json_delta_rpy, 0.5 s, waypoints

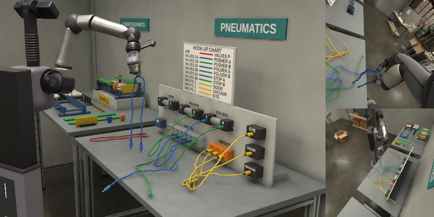R 113 -571 1252, 11 -17 -98, -93 -36 -4, 0, tips 14 31 91, 16 44 93, 6 38 52, -8 36 47. Base. Camera -1214 -1454 1488, 84 49 -23, 50 -87 1

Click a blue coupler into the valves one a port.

{"arm": {"position": {"x": 0.6, "y": 1.9, "z": 1.0}, "rotation": {"roll": -0.1, "pitch": 0.0, "yaw": 0.0}, "thumb": {"thumb_x": 2.1, "thumb_y": 14.3, "thumb_z": -8.1}, "index": {"index_x": 3.2, "index_y": -13.3, "index_z": -10.2}, "middle": {"middle_x": 0.0, "middle_y": 0.0, "middle_z": 0.2}, "ring": {"ring_x": 0.0, "ring_y": -0.1, "ring_z": 0.0}}, "base": {"forward": -0.1, "left": -0.1, "turn_left": 0.0}}
